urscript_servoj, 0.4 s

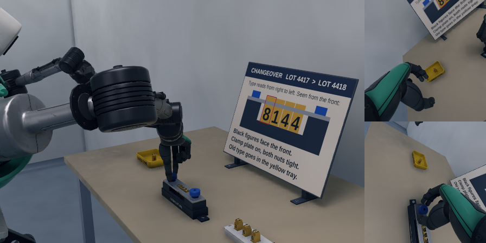R joints 123 48 -124 112 98 -33 4, 494 -84 68, 1 0 -100, 58 82 1, 30, tips 15 24 124, 24 69 126, 6 69 125, -10 40 65, -21 39 59. L joints 80 67 -56 136 63 -91 63, 436 185 165, 0 -1 -100, -100 -1 0, 51, tips 15 -14 124, 23 -80 126, 6 -79 125, -10 -40 66, -21 -39 59. Torso joints 232. Base. Camera 11 -1055 511, 46 85 -27, 87 -48 -4
servoj([2.1526, 0.8441, -2.1629, 1.9531, 1.7059, -0.5842, 0.0672]) # right
rq_move(176) # right
set_thumb([0.015, 0.024, 0.124]) # right
set_index([0.024, 0.069, 0.126]) # right
set_middle([0.006, 0.069, 0.125]) # right
set_ring([-0.010, 0.040, 0.065]) # right
set_little([-0.021, 0.039, 0.059]) # right
servoj([1.3940, 1.1628, -0.9858, 2.3655, 1.1045, -1.5849, 1.1017]) # left
rq_move(121) # left
set_thumb([0.015, -0.014, 0.124]) # left
set_index([0.023, -0.080, 0.126]) # left
set_middle([0.006, -0.079, 0.125]) # left
set_ring([-0.010, -0.040, 0.066]) # left
set_little([-0.021, -0.039, 0.059]) # left
set_torso([0.232])
set_base([0.000, 0.000, 0.0000])

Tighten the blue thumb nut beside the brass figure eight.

servoj([1.8658, 0.7877, -1.8452, 1.6413, 2.2084, -0.9777, -1.0076]) # right
rq_move(175) # right
set_thumb([0.015, 0.024, 0.125]) # right
set_index([0.024, 0.068, 0.125]) # right
set_ring([-0.010, 0.041, 0.065]) # right
servoj([1.3952, 1.1628, -0.9848, 2.3652, 1.1061, -1.5858, 1.1009]) # left
rq_move(120) # left
set_base([0.000, 0.000, -0.0001])
